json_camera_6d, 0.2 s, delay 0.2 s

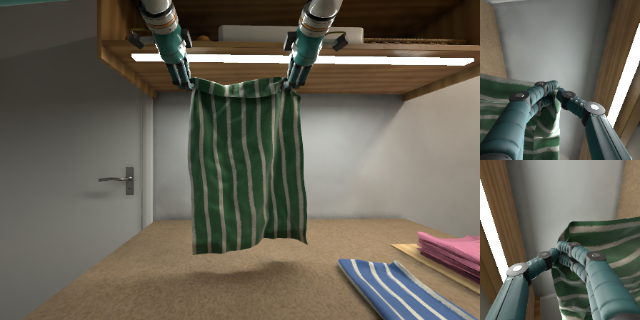R 144 -224 454, 1 25 97, 0 97 -25, 0, tips 0 -9 145, 12 3 146, -12 5 146. L -148 -227 451, 0 25 97, 0 -97 25, 0, tips 0 -1 144, 12 -10 148, -12 -16 145. Base. Head 0 0. Camera 1117, 0 -100 0
{"right": {"position": [0.144, -0.224, 0.454], "rotation": [1.000, -0.004, -0.004, 0.002, 0.968, -0.251], "gripper": 0.000, "thumb": [0.000, -0.009, 0.145], "index": [0.012, 0.003, 0.146], "middle": [-0.012, 0.005, 0.146]}, "left": {"position": [-0.148, -0.227, 0.451], "rotation": [-1.000, 0.000, -0.003, -0.001, -0.967, 0.254], "gripper": 0.000, "thumb": [0.000, -0.001, 0.144], "index": [0.012, -0.010, 0.148], "middle": [-0.012, -0.016, 0.145]}, "base": [0.000, 0.000, 0.000], "head": [-0.001, 0.000]}

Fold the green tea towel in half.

{"right": {"position": [0.145, -0.224, 0.454], "rotation": [1.000, -0.002, -0.004, 0.001, 0.968, -0.251], "gripper": 0.000, "thumb": [0.000, 0.007, 0.137], "index": [0.012, -0.009, 0.140], "middle": [-0.012, -0.007, 0.140]}, "left": {"position": [-0.147, -0.227, 0.452], "rotation": [-1.000, -0.001, -0.004, 0.000, -0.967, 0.253], "gripper": 0.000, "thumb": [0.000, -0.016, 0.135], "index": [0.012, 0.008, 0.140], "middle": [-0.012, -0.010, 0.143]}, "base": [0.000, 0.000, 0.000], "head": [-0.001, 0.000]}
